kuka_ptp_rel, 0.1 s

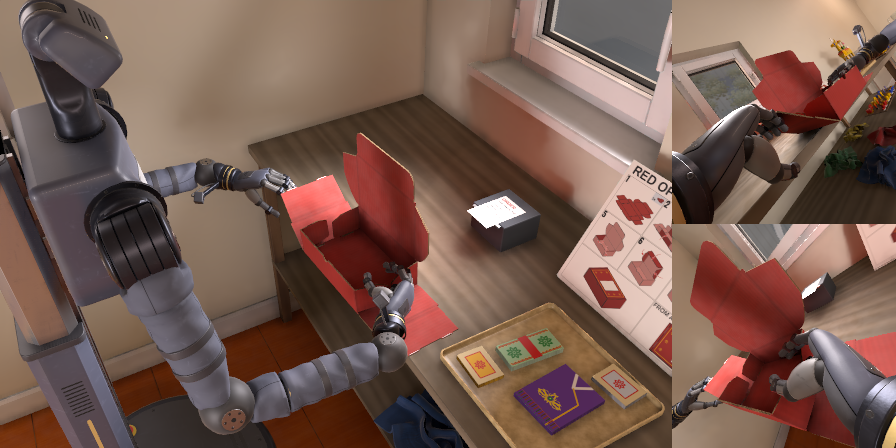R joints 6 16 -1 82 100 -58 -6, 523 -126 834, -7 98 -16, 100 8 5, 36, tips 21 28 123, 23 78 125, 8 81 124, -10 40 63, -21 39 57. L joints -15 29 6 98 117 -48 -93, 456 237 805, 51 -54 -67, -46 48 -75, 54, tips 15 -12 124, 21 -81 125, 4 -81 125, -12 -82 122, -27 -84 109. Torso joints 686. Base. Camera 24 -1022 1808, 32 71 -63, 89 -45 -5

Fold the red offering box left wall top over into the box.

R: PTP_REL {A1 0.39, A2 -0.07, A3 -0.01, A4 -0.66, A5 0.08, A6 -0.14, A7 -0.30}
R: GRIP(18.2)
R: SET_thumb({thumb_x -1.5, thumb_y -9.8, thumb_z 4.1})
R: SET_index({index_x 0.5, index_y 4.8, index_z 1.5})
R: SET_middle({middle_x 0.8, middle_y 5.0, middle_z 2.3})
R: SET_ring({ring_x 0.0, ring_y -0.1, ring_z -1.3})
R: SET_little({little_x 0.6, little_y 0.1, little_z -1.3})
L: GRIP(54.3)
